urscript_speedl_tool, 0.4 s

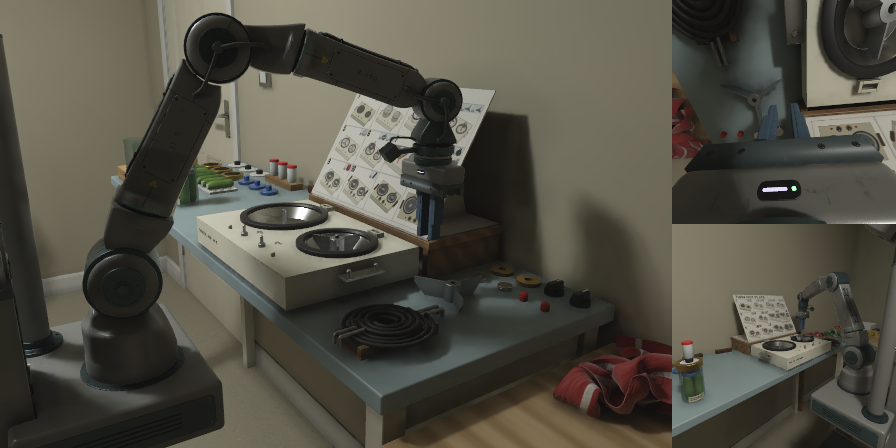R 162 302 948, -1 100 0, -53 0 85, 18. Base. Camera 412, 0 29 96, 100 0 0

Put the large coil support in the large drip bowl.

speedl(in_tool([-0.074, -0.123, 0.099, 0.00, 0.00, 0.00]), a=5)
rq_move(213)
set_base([0.000, 0.000, 0.000])
